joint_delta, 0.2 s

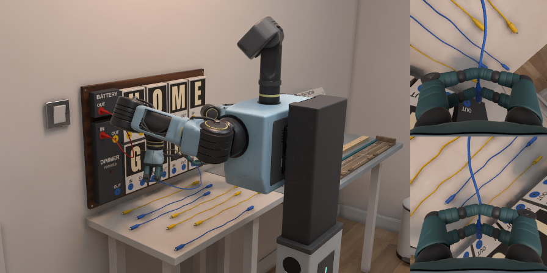R joints 75 57 -83 108 86 -70 -1, 481 -169 124, 12 29 -95, 61 74 30, 0, tips 19 -4 107, 19 6 108, -19 10 107, -19 -9 107. L joints 101 15 -114 85 101 -77 14, 481 57 115, -2 13 -99, -60 79 11, 0, tips 19 4 107, 19 -5 107, -19 -10 106, -19 10 106. Torso joints 704. Base. Camera -662 1184 741, 60 -75 -27, -78 -63 1

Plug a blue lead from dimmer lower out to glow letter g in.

R493472507497517526407500t500513487i500479478m500480481r500520481 L505511499516489484396500t500487488i500519480m500519482r500481482 B500500500
